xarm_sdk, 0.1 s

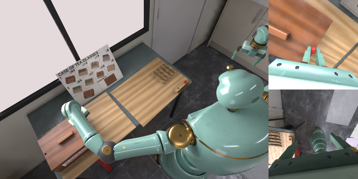R 340 -361 317, 1 0 -100, -74 -67 -1, 110. L 388 671 148, 0 -1 -100, 57 -82 1, 17. Base. Camera -43 457 1066, 50 -14 -85, -35 -94 -5
right.set_servo_cartesian([340.4, -361.3, 316.7, -179.4, -0.2, -47.7])
right.set_gripper_position(850)
left.set_servo_cartesian([388.0, 670.5, 148.1, 179.6, 0.0, 34.5])
left.set_gripper_position(134)
base.move(0.0, 0.0, 0.0)

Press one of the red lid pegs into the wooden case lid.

right.set_servo_cartesian([340.8, -361.2, 316.6, -179.4, -0.2, -47.8])
left.set_servo_cartesian([388.4, 670.7, 145.7, 179.4, 0.2, 34.4])
left.set_gripper_position(0)
base.move(-0.1, -0.2, 0.0)
